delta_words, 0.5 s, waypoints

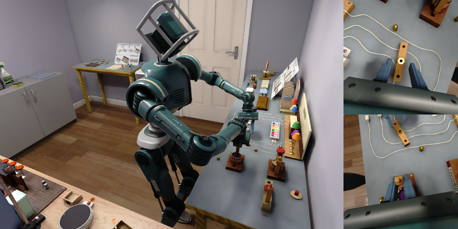R 313 684 888, 22 85 48, 90 0 -43, 15. L 420 724 1061, -8 85 -52, -99 0 17, 42. Base. Camera 777, -3 48 88, 100 6 0

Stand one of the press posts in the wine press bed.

R down 12 near 1 tipnear 1 close 15 L right 0 B500500500
